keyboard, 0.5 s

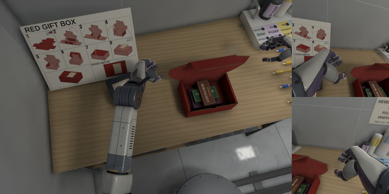R 461 716 469, -57 81 14, -2 -18 98, 34, tips 15 23 124, 21 71 126, 4 72 126, -13 72 121, -27 74 109. L 45 740 399, 66 70 28, 39 0 -92, 34, tips 15 -23 124, 21 -72 125, 4 -71 126, -13 -72 122, -27 -74 109. Base. Camera 921, 0 93 37, 100 0 0

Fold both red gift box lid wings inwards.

R> a6 f19 w6 k8 e1 j9
